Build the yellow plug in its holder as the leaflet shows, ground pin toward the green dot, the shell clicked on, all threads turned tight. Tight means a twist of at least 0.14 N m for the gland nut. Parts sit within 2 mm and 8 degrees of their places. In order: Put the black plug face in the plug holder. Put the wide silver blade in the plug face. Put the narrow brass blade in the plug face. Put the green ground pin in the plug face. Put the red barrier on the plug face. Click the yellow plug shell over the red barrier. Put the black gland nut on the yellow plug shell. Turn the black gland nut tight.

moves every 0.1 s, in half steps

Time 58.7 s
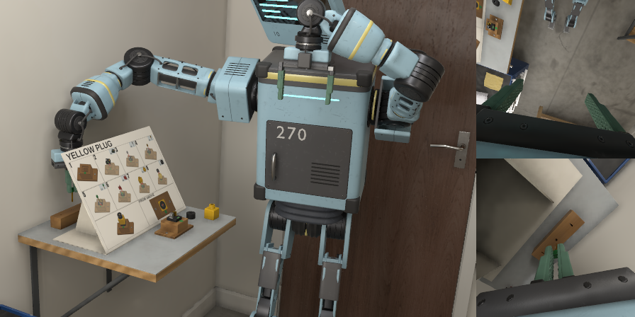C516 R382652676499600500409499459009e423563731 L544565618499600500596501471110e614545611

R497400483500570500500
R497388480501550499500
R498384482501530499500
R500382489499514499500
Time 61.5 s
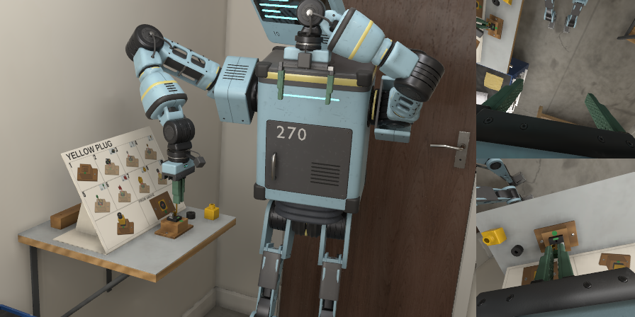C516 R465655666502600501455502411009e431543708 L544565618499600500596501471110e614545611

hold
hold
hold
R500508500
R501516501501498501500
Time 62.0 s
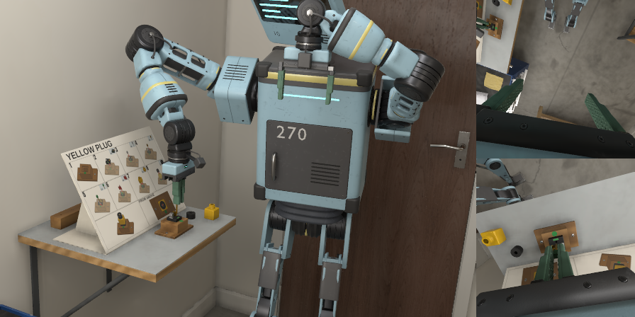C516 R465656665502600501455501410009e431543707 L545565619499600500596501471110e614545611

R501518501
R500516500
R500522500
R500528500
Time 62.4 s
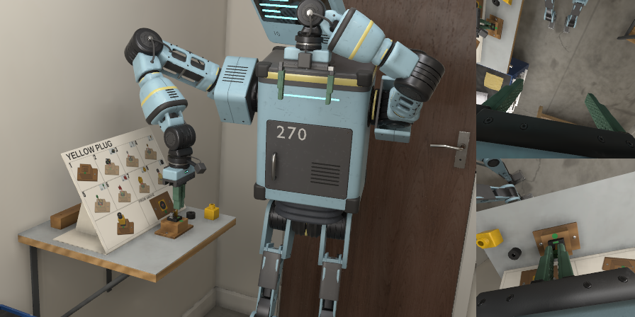C516 R465660666502600501456502410009e431546704 L545565619499600500596501471110e614545611

R500530500
R500526500
R500520500
R500514500
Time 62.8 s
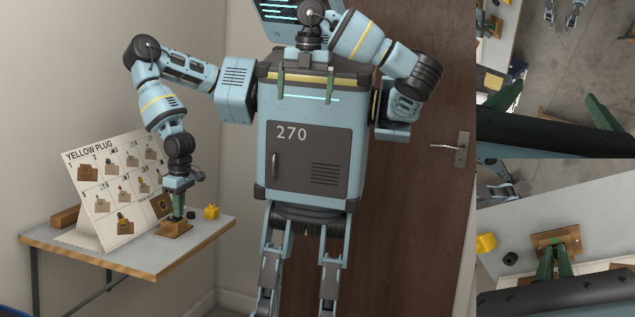C516 R465665666502600501456502410009e430550700 L545565618499600500596501471110e614545611

hold
hold
R499502499500500500520
hold
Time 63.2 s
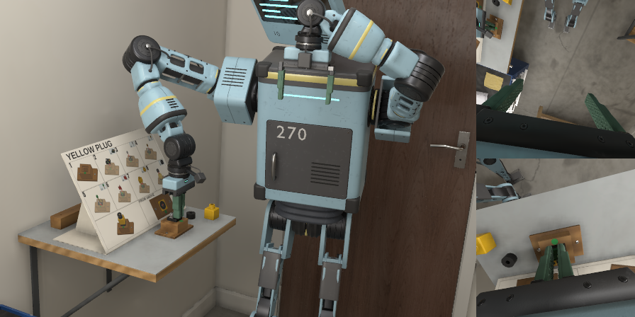C516 R465666666502600501456502410013e430551700 L545565619499600500596501471110e614545611

R500500500
hold
R500496500
R500484500
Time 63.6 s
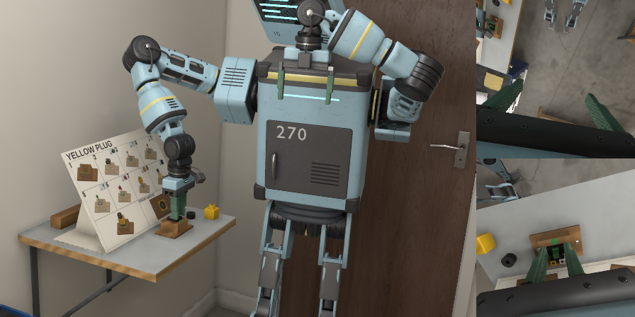C516 R465666666502600501456502410029e430550700 L545565618499600500596501471110e614545611

R499466501500502500500
R494442506500506500500
R489424511500510500500
R479416519500514500500e494476600 Le500500500
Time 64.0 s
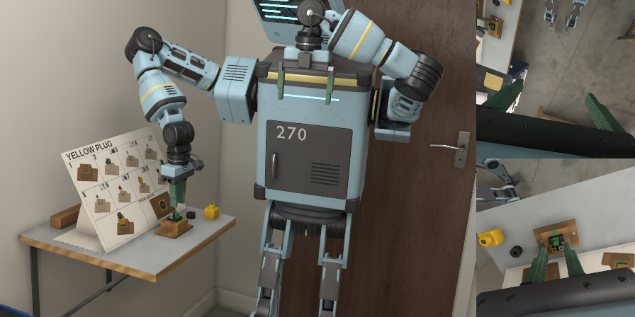C516 R463654667501600501452501412029e431543710 L545565618499600500596501471110e614545611

R473416524501520499500e494488612
R469418529501522499500
R468416530501524499500
R466416529503524500500
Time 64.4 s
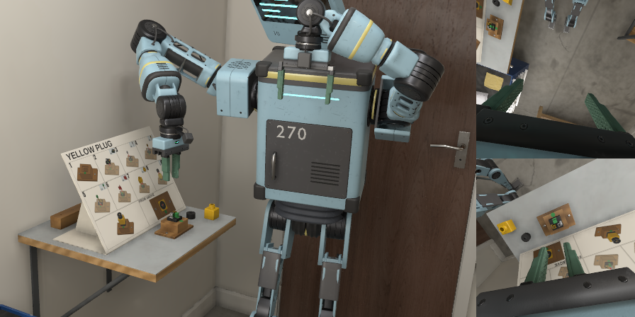C516 R457636672502600500439501421029e432540733 L544565619499600500596501471110e614545611

R459412533501526501500
R451408539501530501500
R441412546503532500500
R431420550503534500500e556468571
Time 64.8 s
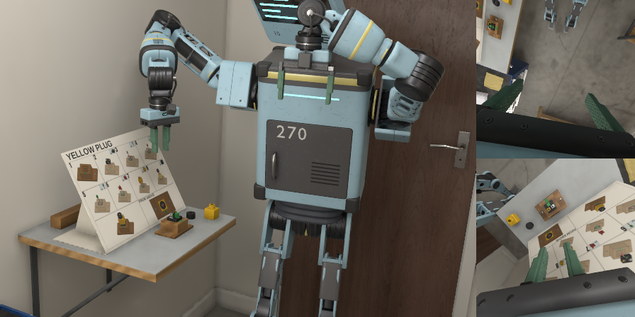C516 R446617680501600501424502435029e441532751 L545565619499600500596501471110e614545611

R422434558500534500500e553476563
R413448561500534500500e546484553
R406466565501534501500
R403484568501532501500e510520538
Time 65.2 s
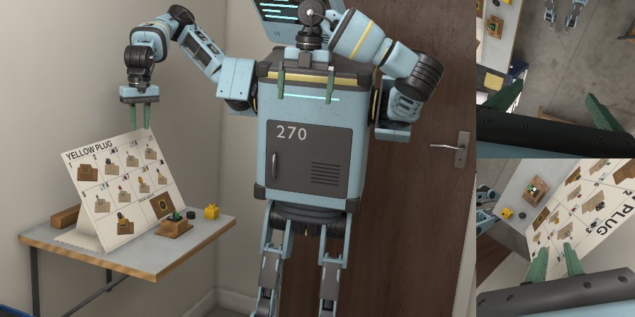C516 R431606691502600500411501454029e451529763 L545565619499600500596501471110e614545611

R402494566500530503500e501530537
R403504568500530503500
R416528572501528501500
R436552572501522501500
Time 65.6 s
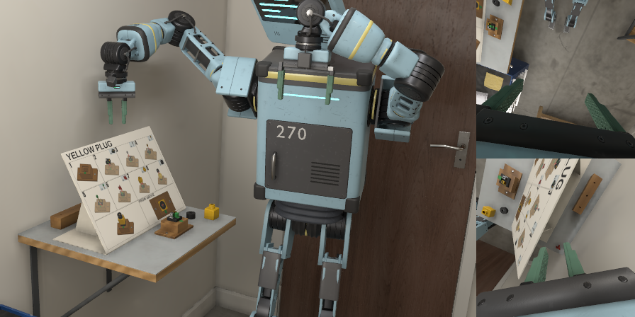C516 R408606708501600499403501478029e451534770 L544565619499600500596501471110e614545611

R467580566503512503500
R497598558
R513606552
R520606548501496501500
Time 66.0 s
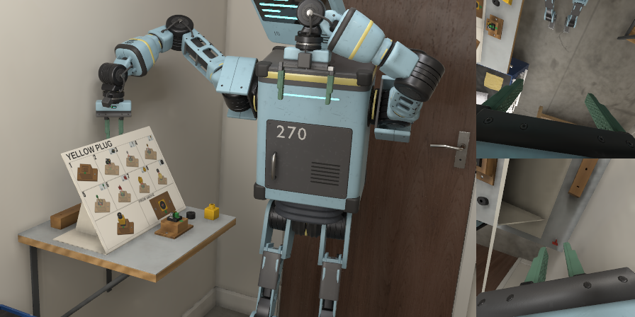C516 R405626721500600500401500483029e451538773 L545565619499600500596501471110e614545611

R520606548501490501500
R521606551500482503500
R518602551501468504500
R515596545503450506500
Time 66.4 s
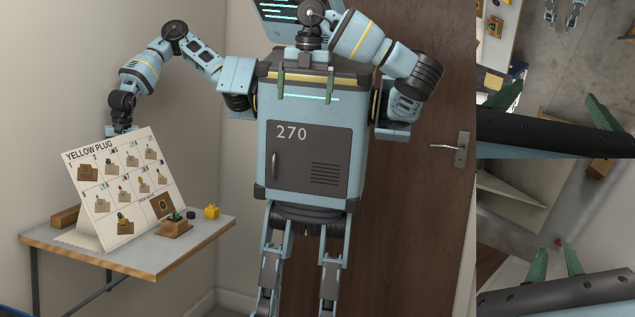C516 R410649732499600500405499469029e449543774 L545565619499600500596501471110e614545611

R508582535506432506500
R499564524507420507500
R493550513509416506500
R493540507509422506500
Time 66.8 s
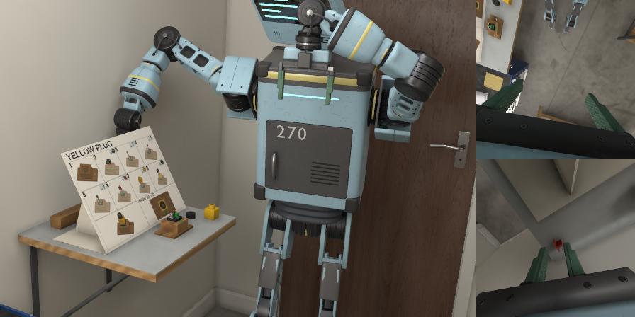C516 R410664737494600503436498423029e443548771 L545565619499600500596501471110e614545611

R496522504507452504500
R499508501
R499500501500498500500
hold
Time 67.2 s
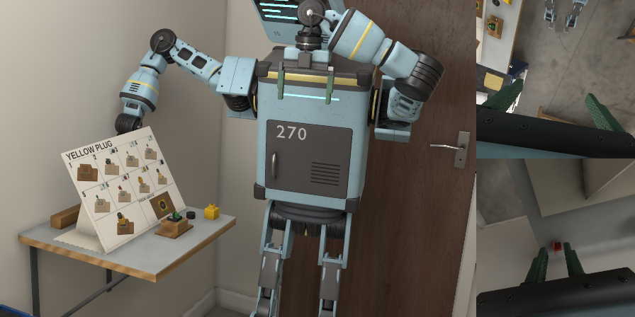C516 R410667738492600504455500411029e441549770 L545565618499600500596501471110e614545612

hold
R492504500500498500500
R484508502500496500500
R489516503500496500500
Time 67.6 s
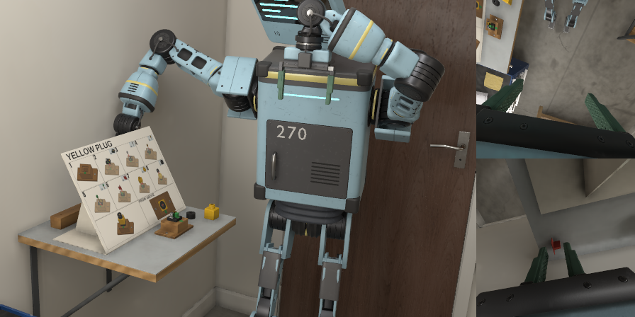C516 R408668738492600504456500410029e441550769 L545565618499600500596501471110e614545612

R494520503
R497520500
R499518501
R499516501
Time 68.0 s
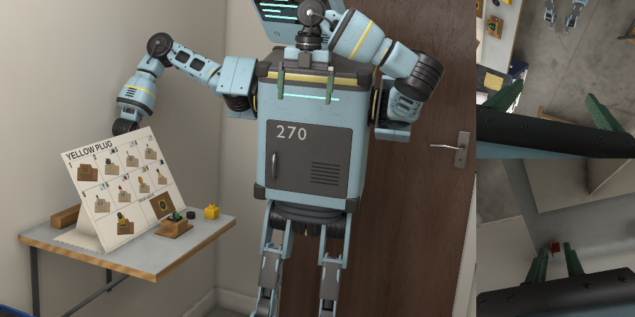C516 R407672738492600504457500410029e439553768 L545565619499600500596501471110e614545612

R499510501
R500506500
hold
hold
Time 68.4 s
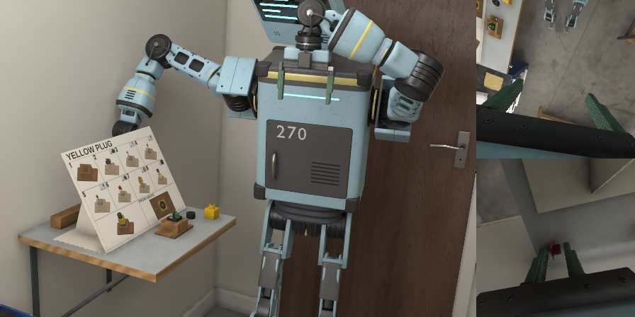C516 R407674739491600504457500410029e438554767 L545565619499600500596501471110e614545612

hold
R500500500500500500479
hold
hold
hold
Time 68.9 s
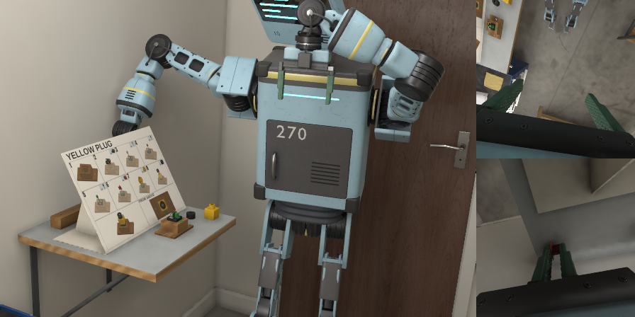C516 R407674739491600504457500410015e438554767 L545565619499600500596501471110e614545612

R500492500
R501480499
R506466497499512499500
R511452494497534497500e526474519
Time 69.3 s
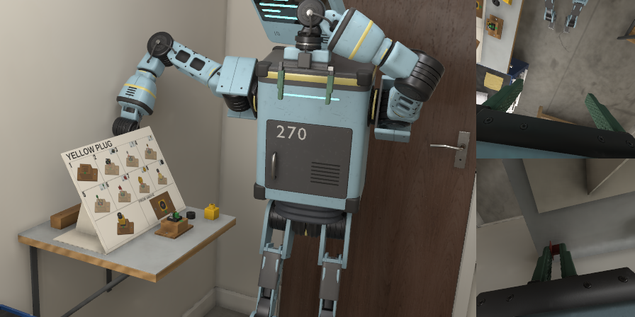C516 R407671738492600504456500410015e440551769 L544565618499600500596501471110e614545611

R515444490496558496500e531472522
R513442487493578496500e530472518
R504438479491586494500
R494428463493582493500
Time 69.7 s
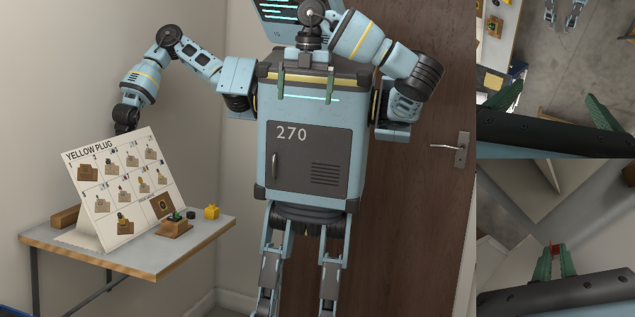C516 R409657735496600502415498447015e446545772 L545565619499600500596501471110e614545611

R484422445496564493500
R471418430499544496500
R465412424499528499500
R468406427499518499500
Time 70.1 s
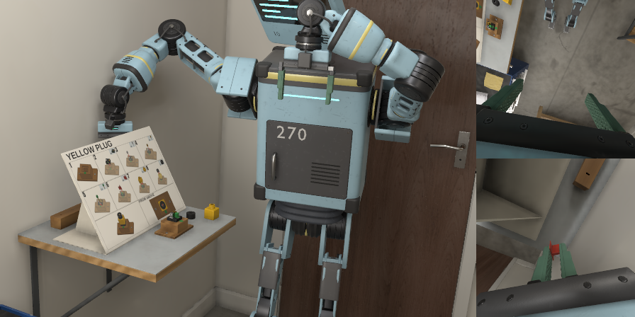C516 R405641723500600501402500479015e446541770 L545565619499600500596501471110e614545611

R471400435499512499500
R472396440499510499500e488496483
R474394441500508500500
R478396439500508500500
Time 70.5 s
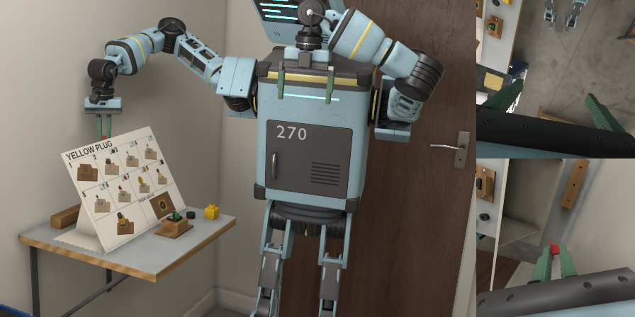C516 R398616708500600500401500490015e444539766 L545564619499600500596501471110e614545612

R498406436500510500500
R530420429500514500500
R565446430503518500500
R597478438506518500500
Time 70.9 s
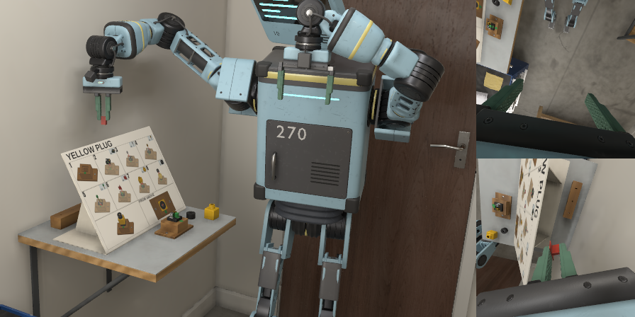C516 R402600694500600500400500498015e443534758 L544565618500600500596501471110e614545611

R611500443507518498500
R615512445506520497500e512464462
R612526448506520497500e508466452
R607544450506520497500e499474443
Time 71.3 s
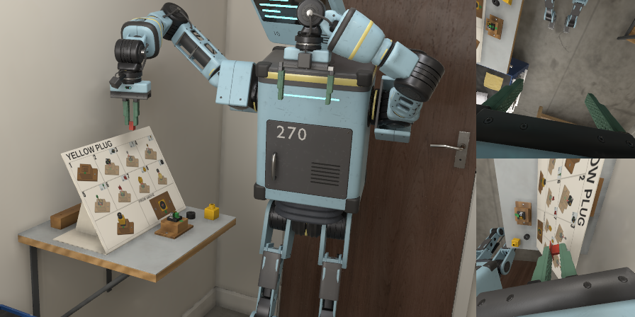C516 R429602681501600506401500514015e446526750 L545565618500600500596501471110e613545611

R596562453506522497500e491482435
R583582461504522499500e486490422
R569596467501520499500e478506423
R558604472501518499500e462530424
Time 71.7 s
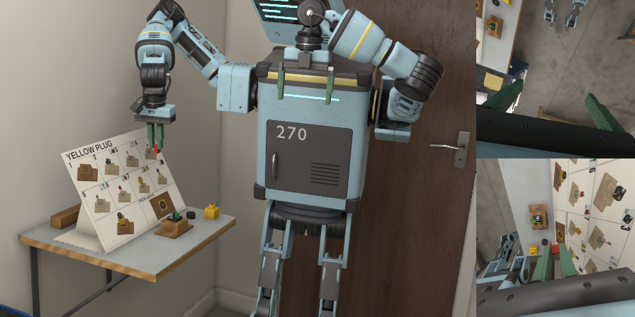C516 R447618672503599510405500530015e443524734 L545565618499600500596501471110e614545611

R551612477501518499500e462536416
R545614480497518500500
R539612482497514500500e477544406
R529604484499510501500e473556418
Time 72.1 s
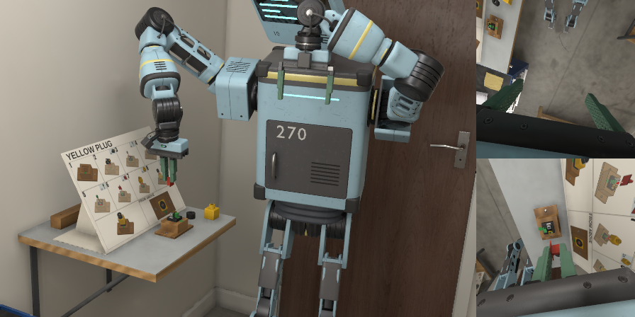C516 R458642668505599510409500541015e437532714 L545565619499600500596501471110e614545611

R515588490497508500500e481550437
R504568496
R499542499
R500516500
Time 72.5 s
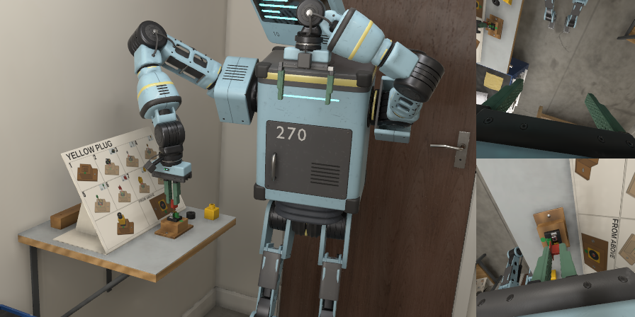C516 R460657667506599509410501544015e434540703 L544565618499600500596501471110e613545611

hold
hold
hold
R497504500
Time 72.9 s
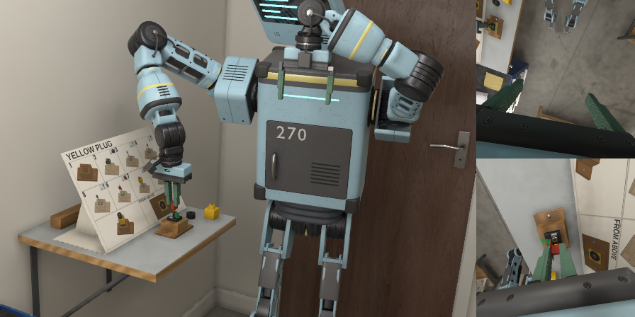C516 R460657667506599509410501544015e434540703 L545565619499600500596501471110e613545611

R499508501
R500510500
R500508500
R500506500
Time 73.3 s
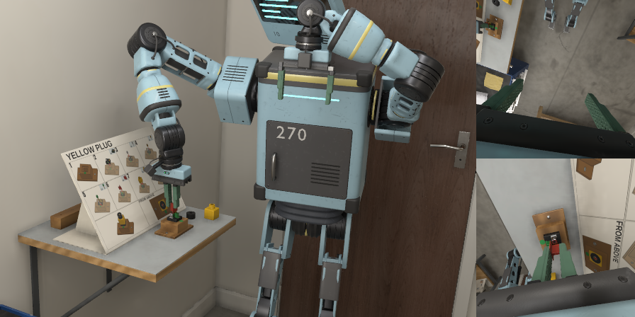C516 R460659667506599509410501544015e434541702 L545565618499600500596501471110e613545611

R500506500
R500508500
R500510500
R499510499
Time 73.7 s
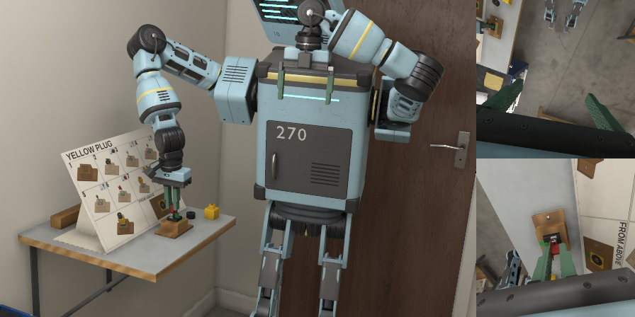C516 R460661667506599509410501544015e434542700 L545565619499600500596501471110e613545611

R499512499
R500510500
R500506500
hold
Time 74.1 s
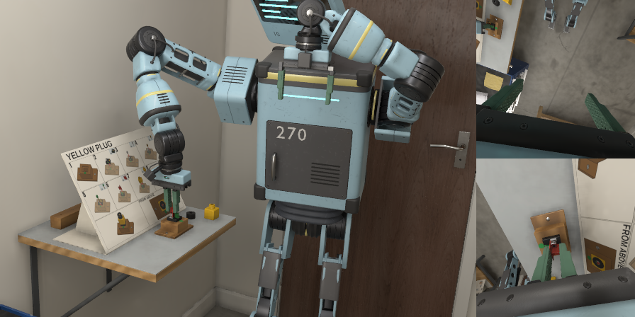C516 R460662667506599509410501544015e433543699 L545565618499600500596501471110e613545611

hold
hold
R500500500500500500535
hold
hold
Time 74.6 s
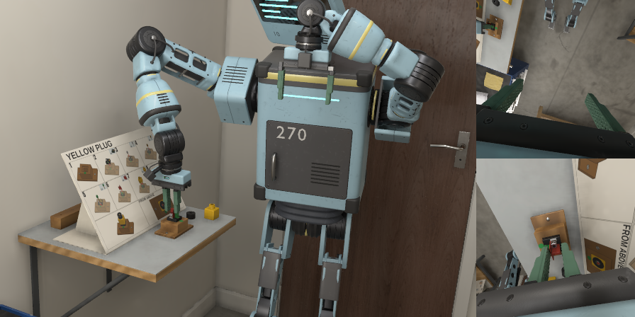C516 R460663667506599509410501544022e433543699 L545565619499600500596501471110e613545611

hold
hold
hold
R500494500
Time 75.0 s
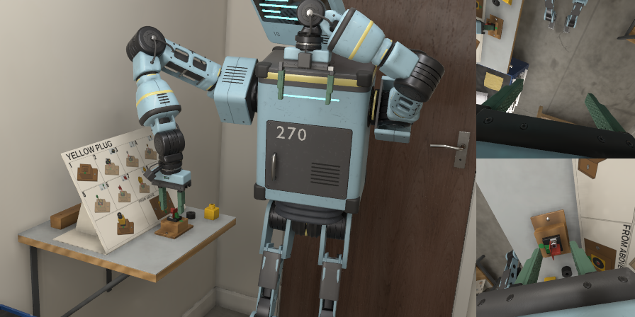C516 R460663667506599509410501544050e433543699 L545565619499600500596501471110e613545611

R501484501
R501474501499502501500
R499466499496504504500
R499464499492504506500
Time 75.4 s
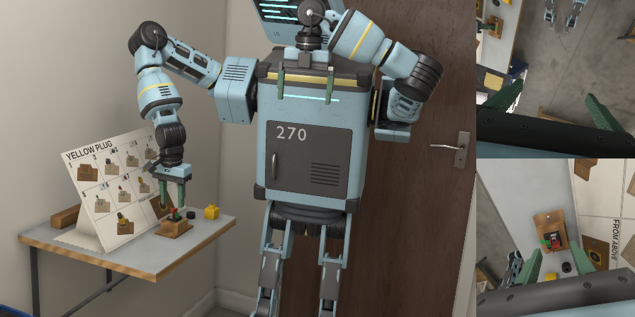C516 R460657667505600507411501546050e434540703 L545565619499600500596501471110e613545611

R499470496489506506500e502482533
R500482497490506504500e498490528
R499492499e499496513
hold
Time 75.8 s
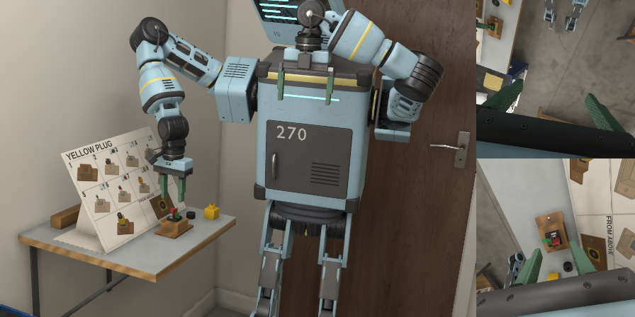C516 R460653667502600501413501549050e434537708 L545565619500600501596501471110e614546611

hold
hold
hold
B499500500
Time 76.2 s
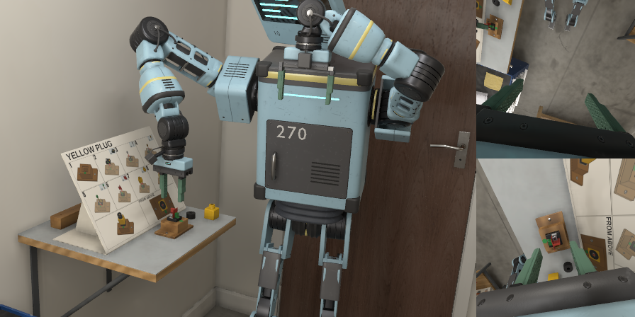C516 R460653666502600501413501549050e434537708 L545565618499600500596501471110e614545612

B492502500
B478506500
B463511500
B452514500
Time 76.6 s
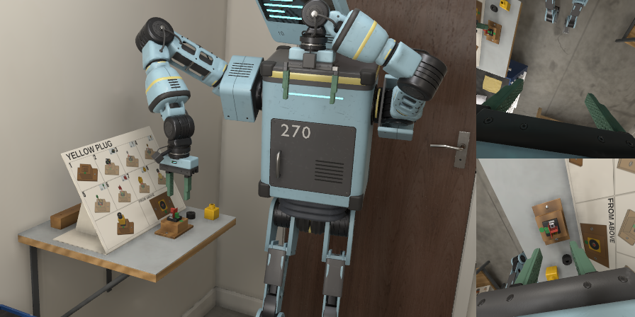C516 R466653675502600501413501548050e439537715 L550565627500600501596500471110e618545619

B447515500
B448514500
B454513500
B465510500
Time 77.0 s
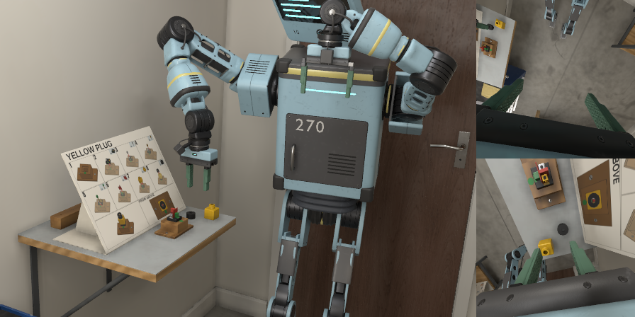C516 R478653695502600501413501549050e452537734 L563565648499600500596501471110e631545638

B479506500
hold
hold
hold
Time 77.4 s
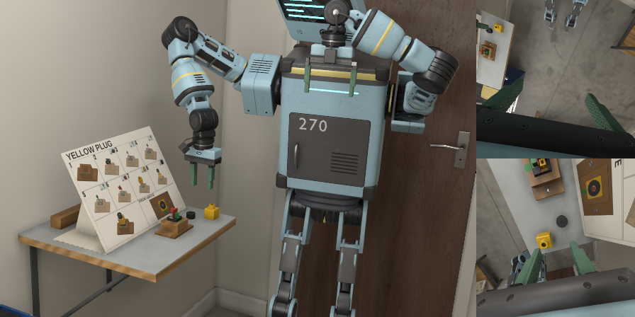C516 R480653697502600501413501548050e455537739 L565565649499600500596501471110e634545643

hold
hold
hold
hold
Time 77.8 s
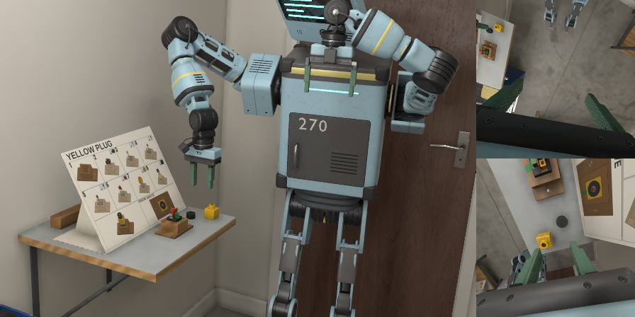C516 R480653698502600501413501548050e455537739 L565564650499600500596501471110e634545643

hold
hold
hold
R511506500
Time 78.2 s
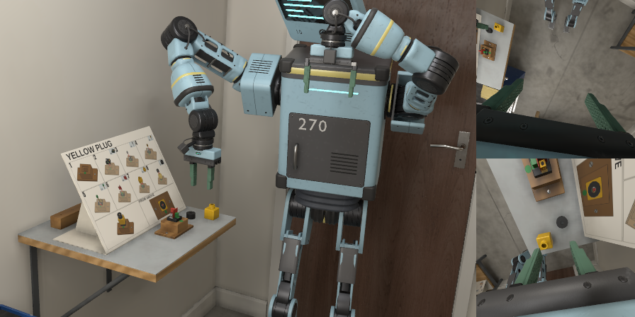C516 R480653698502600501413501549050e455537739 L565565650499600500596501471110e634545643

R524514498
R534530497e488532472 Le500500500
R537542494500502500500e481548471
R528552497e487548462
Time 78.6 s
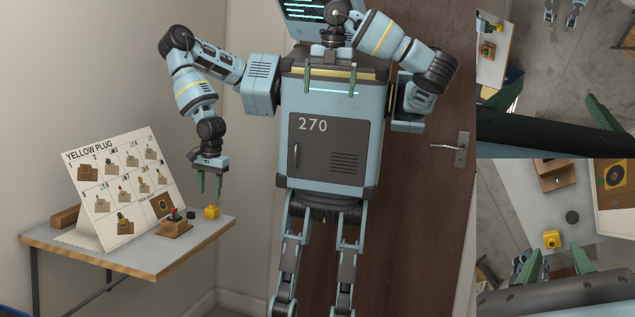C516 R487659697502600501413501549050e453543733 L565565650500600500596501471110e634545643

R514552497e494540460
R506554500e492542468
R501546499497500500500e494538477
R499538499
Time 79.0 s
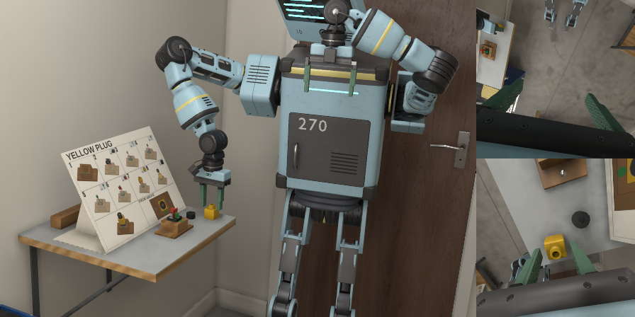C516 R489671697502600501413502549050e452552725 L565564650499600500596501471110e634545643

R500538503
R500526497
R499516499
R499508501
